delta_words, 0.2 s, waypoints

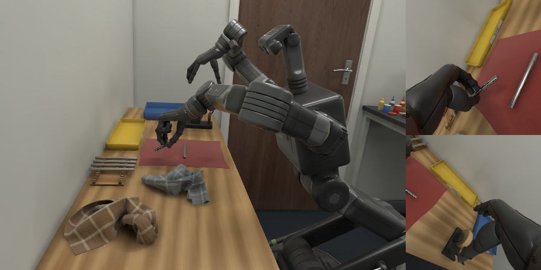R 18 208 1311, -2 98 17, -100 0 -8, 96, tips 15 -12 123, 21 106 124, 4 106 125, -13 107 122, -28 104 102. L -97 369 1007, -25 96 -10, 86 17 -48, 5, tips 14 -37 124, 24 -56 125, 6 -56 125, -10 -42 56, -22 -42 51. Base. Camera 1231, 2 32 95, 100 -6 0

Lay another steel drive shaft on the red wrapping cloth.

R right 0 L right 21 down 4 away 21 ccw 8 tipright 1 close 5t502483494i498509496m500508496r500500500l501500500 B500500500
